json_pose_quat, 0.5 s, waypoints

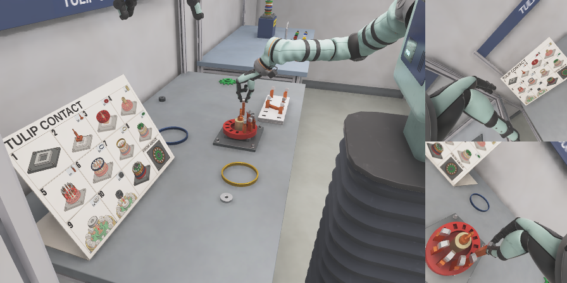R 462 -321 131, 0 0 -100, 100 0 0, 0, tips 13 31 105, 15 48 106, 5 38 53. L 466 277 500, 0 0 -100, -99 -14 0, 81, tips 13 10 103, 18 -89 104, 3 -89 105. Base. Camera 266 684 563, 25 -82 -51, -95 -30 1
{"right": {"position": [0.462, -0.321, 0.131], "rotation": [0.003, 0.706, 0.708, 0.000], "gripper": 0.000, "thumb": [0.013, 0.031, 0.105], "index": [0.015, 0.048, 0.106], "middle": [0.005, 0.038, 0.053]}, "left": {"position": [0.466, 0.277, 0.500], "rotation": [0.001, -0.754, 0.657, 0.000], "gripper": 0.081, "thumb": [0.013, 0.010, 0.103], "index": [0.018, -0.089, 0.104], "middle": [0.003, -0.089, 0.105]}, "base": [0.000, 0.000, 0.000]}

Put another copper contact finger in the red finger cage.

{"right": {"position": [0.462, -0.320, 0.112], "rotation": [0.018, 0.731, 0.683, 0.001], "thumb": [0.016, 0.042, 0.102], "index": [0.016, 0.037, 0.102]}}
